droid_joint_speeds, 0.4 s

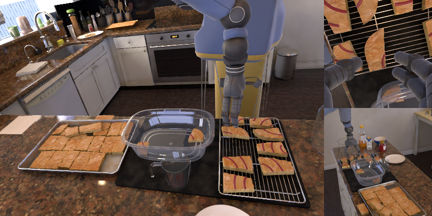R joints 116 2 -120 116 -52 9 -160, 578 149 111, 4 4 -100, 100 1 4, 54, tips 0 -39 176, 15 37 178, -15 37 178. Torso joints 785. Base. Camera 1229 298 615, -67 -49 -55, -50 85 -15

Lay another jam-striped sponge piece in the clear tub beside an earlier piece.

[-0.09, -0.11, -0.09, -0.12, 0.03, 0.05, -0.38, 0.65, 0.000, 0.000, 0.000, 0.000, 0.000, 0.000, 0.000, 0.000, 0.000, 0.000, 0.000, 0.000, 0.000]
